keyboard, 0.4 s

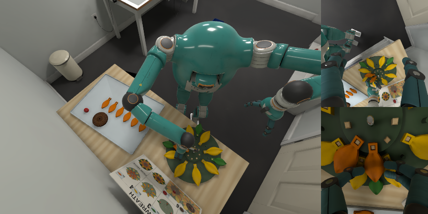R 72 907 155, -6 100 2, -33 0 -94, 39, tips 0 -29 130, 12 26 130, -12 28 130. L 408 652 240, 1 100 0, 24 0 -97, 126, tips 0 75 145, 12 -74 147, -12 -74 147. Base. Camera 1711, -4 90 43, 100 5 0

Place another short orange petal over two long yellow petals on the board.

R> r7 k1 l2 z6 thumb 0 -1 0 index 0 2 1 middle 0 1 1
